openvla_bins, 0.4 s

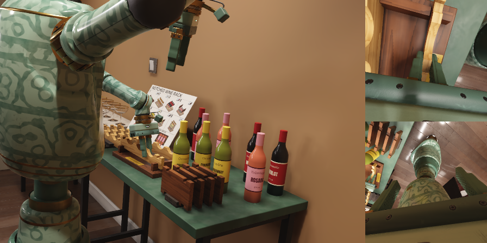R -16 -141 898, -22 93 28, -17 25 -95, 110. L -141 128 1476, 12 99 -3, -77 7 -63, 14. Base. Camera 495, 9 -98 -20

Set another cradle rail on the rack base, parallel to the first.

128 128 128 128 128 128 255 127 131 130 125 127 126 0 128 128 128
